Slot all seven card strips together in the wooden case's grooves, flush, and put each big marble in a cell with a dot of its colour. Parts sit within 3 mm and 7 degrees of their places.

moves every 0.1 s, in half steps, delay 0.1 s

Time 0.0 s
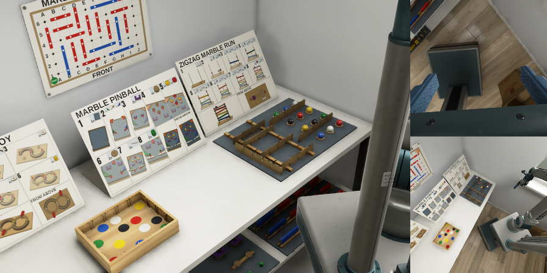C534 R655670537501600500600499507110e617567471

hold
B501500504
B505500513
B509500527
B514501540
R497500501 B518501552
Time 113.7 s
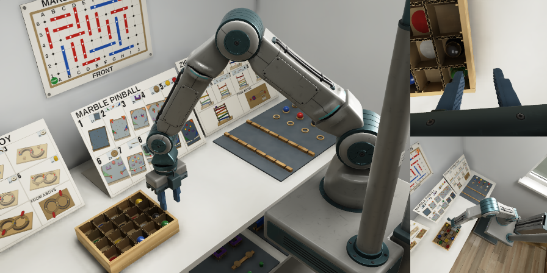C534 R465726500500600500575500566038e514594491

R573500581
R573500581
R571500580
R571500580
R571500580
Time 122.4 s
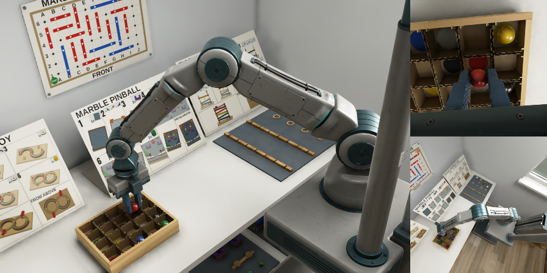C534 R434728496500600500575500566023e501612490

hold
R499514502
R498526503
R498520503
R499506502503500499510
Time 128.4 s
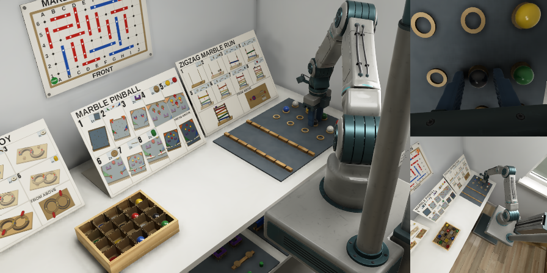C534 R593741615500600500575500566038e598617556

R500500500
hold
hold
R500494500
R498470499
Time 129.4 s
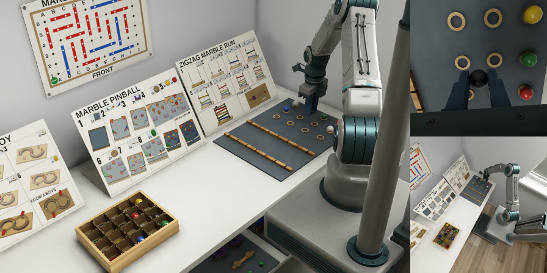C534 R583725608500600501575500566023e592602548

R412496433e455466478
R410500432
R413500431
R412500433
R412500433
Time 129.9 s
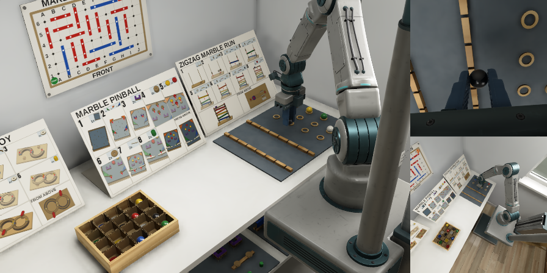C534 R559724589500600500575500566023e578594541

R412502433
R413502431
R413500431
R412500433
R412500433
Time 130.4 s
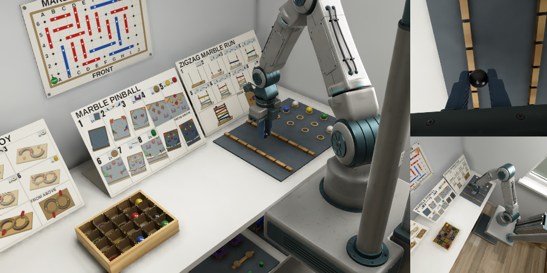C534 R534725571500600501575500566023e560590534

R413502431
R412500433
R412500433
R412500433
R413502431
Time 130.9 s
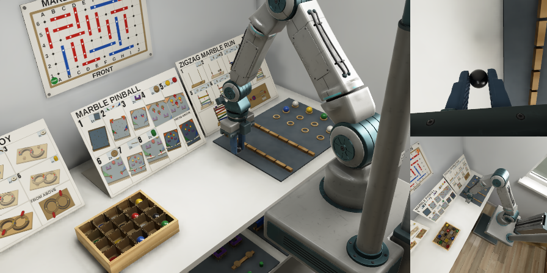C534 R510725552500600501575500566023e543589524

R413502431
R412500433
R412500433
R413500431498498499500
R412500433
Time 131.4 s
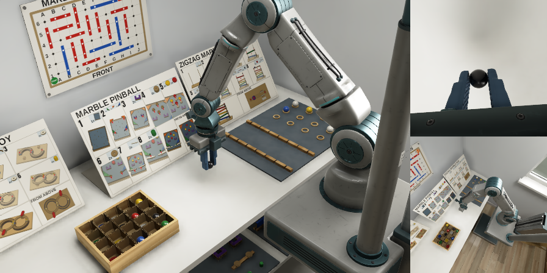C534 R486725534500600500575500566023e528592512

R412500433499500502500
R412502433
R414500434e456524464
R412500433e456526464
R412500433e455530462
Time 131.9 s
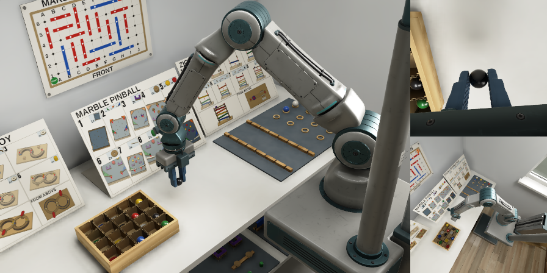C534 R462725516500600500575500566023e515598502

R415502432e456534460
R415502432e456538460
R414500434
R412502433
R415504435
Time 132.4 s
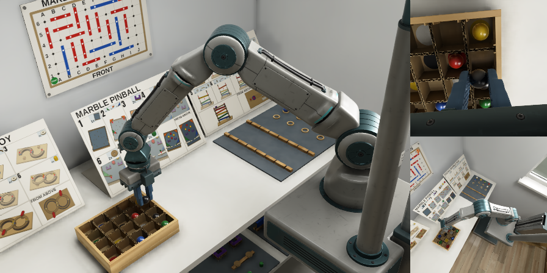C534 R438726497500600500575500566023e503609490

R431510447
R450514463
R474510482
R491504495
hold
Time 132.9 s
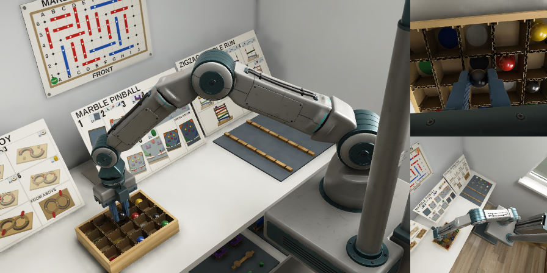C534 R426728488500600500575500566023e497617485

hold
R499512502
R498522503
R501518503
R502504501500500500510
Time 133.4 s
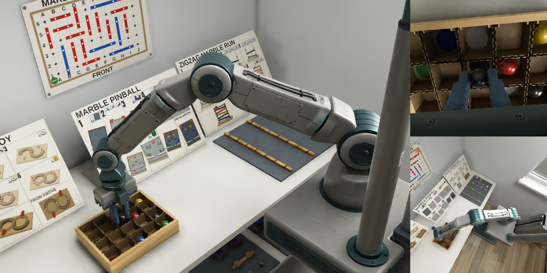C534 R426732489499600500575500566023e496620485

R502498501501500498508
hold
hold
R502498501
R510480511
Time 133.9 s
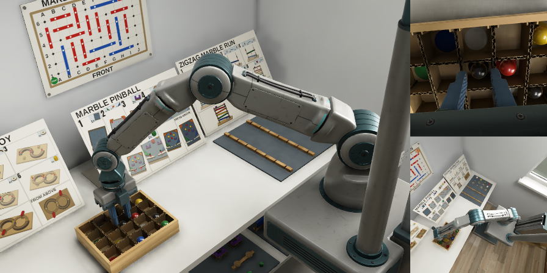C534 R426731489500600501575499566031e496620485

R524464526499500502507
R547468549
R565484570
R572494578
R572498578
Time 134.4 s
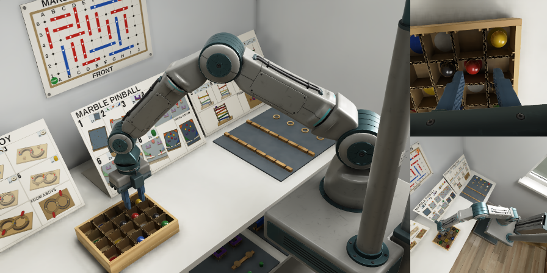C534 R439726503499600500575501566038e505608494

R575500578
R574502579
R574500579
R574500579
R572500578
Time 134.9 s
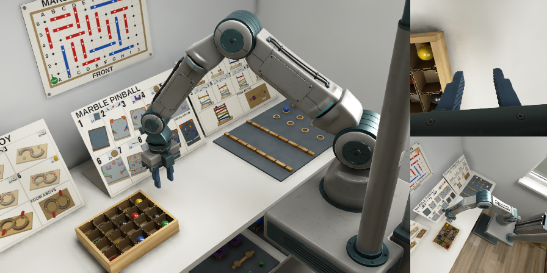C534 R460726525499600500575501566038e515601506

R573502577
R575500578
R574500579
R574502579
R574502579
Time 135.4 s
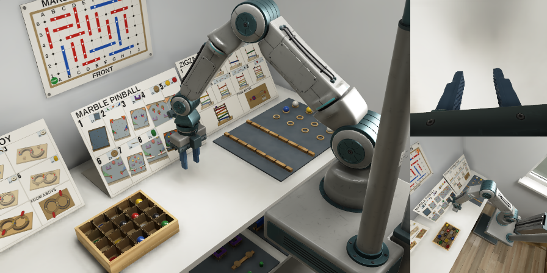C534 R480726546500600500575500566038e527598519

R572500578e548498548
R572500578e551500547
R572500578e549502543
R574500579e548504540
R574502579e550506542
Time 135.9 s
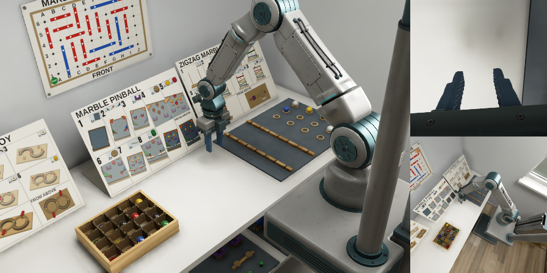C534 R500726568500600500575500566038e540598531

R574502579e551508540
R572500578e550510537
R573500577
R573500577
R574500579502500501500
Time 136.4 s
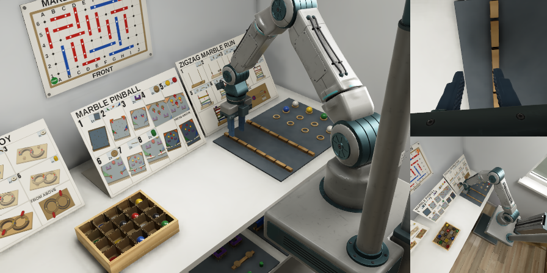C534 R520726589500600499575500566038e554601542

R574502579
R574502579
R574500579
R572500578
R573502577
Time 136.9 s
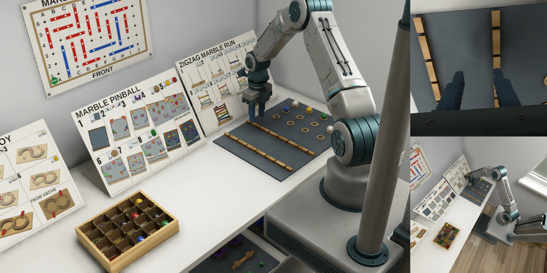C534 R540727610500600500575501566038e567609551

R574502579
R574500579
R572500578
R573504577
R571508575
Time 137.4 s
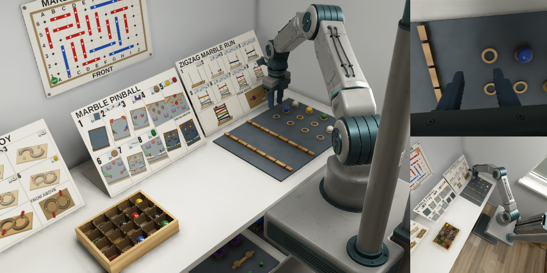C534 R560727632500600499575500566038e578622559

R557514560
R540518543
R520512521
hold
hold
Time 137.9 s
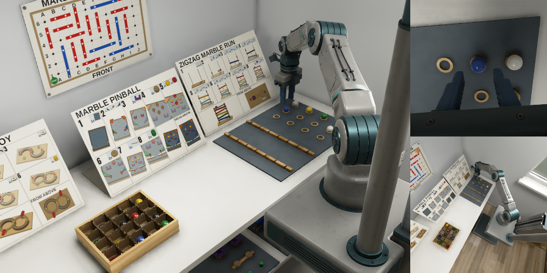C534 R570730642500600500575500566038e582633563

hold
R499518502
R499536502
R500544500
R500538500
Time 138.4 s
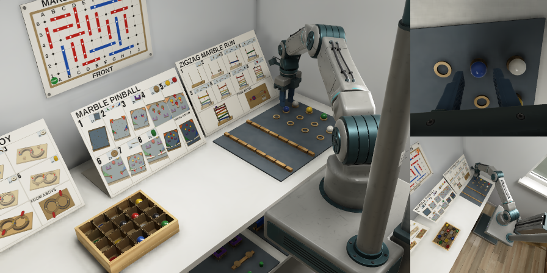C534 R570736642500600500575500566038e581637564

R500530500
R500520500
hold
R500502500
hold
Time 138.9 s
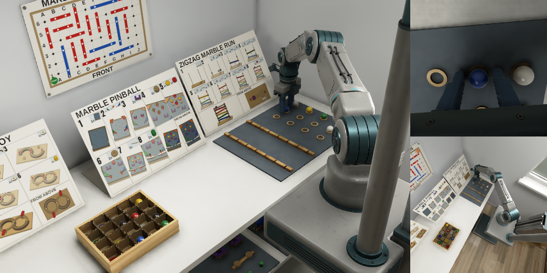C534 R570741642500600500575500566038e581641565

R500500500500500500462
hold
hold
hold
R500482500
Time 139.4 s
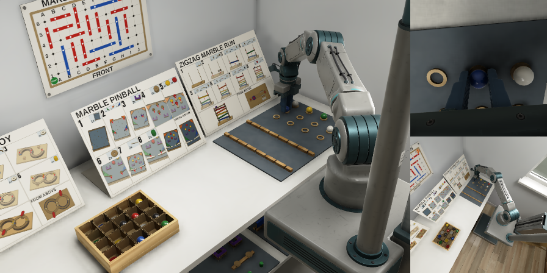C534 R570741642500600500575500566023e581641565

R498454499
R487432487
R465426465
R444440445
R429468432e476426469
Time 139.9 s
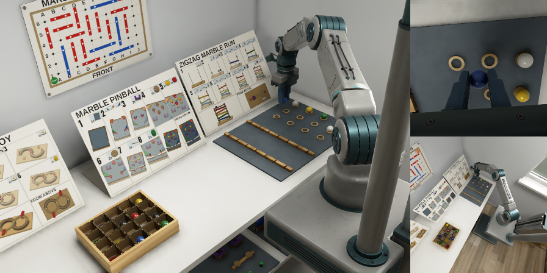C534 R563726635500600500575500566023e578623560

R421490425
R420498424
R420498424
R420500424
R421500422
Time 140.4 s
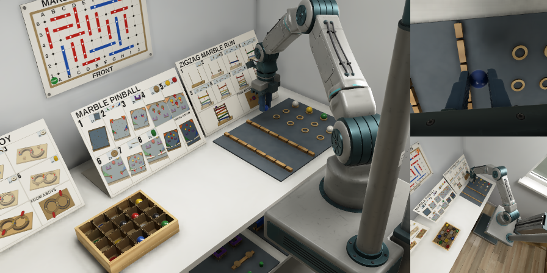C534 R541724614500600500575500566023e568609552

R421500422
R421500422
R421502425
R421500425
R423500423
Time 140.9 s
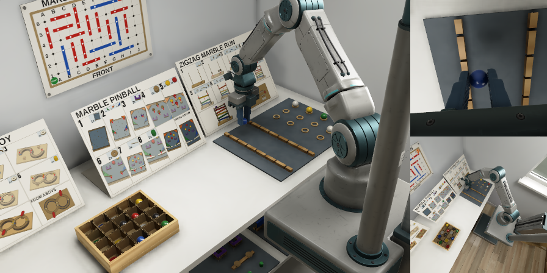C534 R519725594500600500575500566023e554602543

R420500424
R420502424
R420502424
R421500422
R423500423
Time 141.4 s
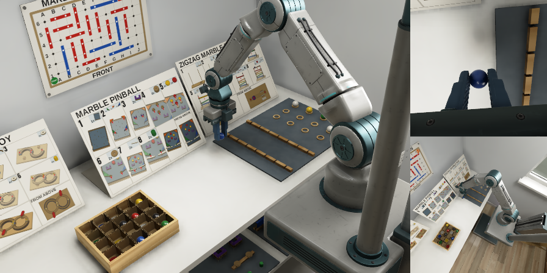C534 R497725573500600500575500566023e540599533

R423500423
R421500425498500499500
R420500424
R420502424
R423500423e455510462
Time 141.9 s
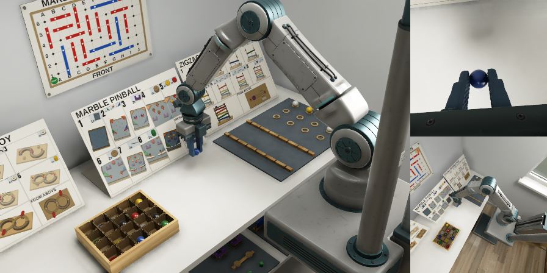C534 R476725552500600500575500566023e526601522

R423500423e457512463
R421502425e455516459
R420502424e454520456
R420500424e457522455
R423500423e457524455
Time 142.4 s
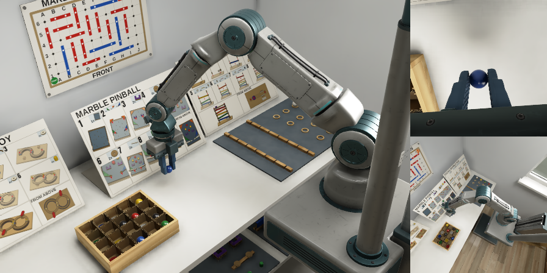C534 R454725531500600500575500566023e513605510

R423500423e459526456
R421500425
R420500424
R420502424
R421502425
